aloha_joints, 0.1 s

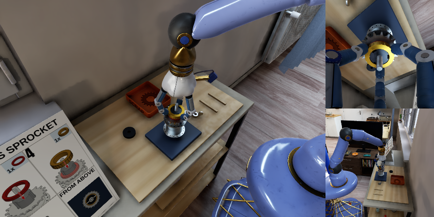R joints 23 22 42 104 -17 60 -76, 485 83 147, 0 1 -100, -19 98 1, 44, tips 0 -30 146, 26 15 146, -26 16 146. Torso joints 405. Camera 311 477 635, 32 -58 -75, -86 -51 2
[0.406, 0.386, 0.739, 1.809, -0.290, 1.053, -1.323, 0.31, 0.000, -0.030, 0.146, 0.026, 0.015, 0.146, -0.026, 0.016, 0.146, 0.405]

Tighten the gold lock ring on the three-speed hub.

[0.331, 0.366, 0.640, 1.805, -0.240, 1.050, -0.921, 0.21, 0.000, -0.018, 0.142, 0.010, 0.006, 0.139, -0.012, 0.006, 0.140, 0.405]
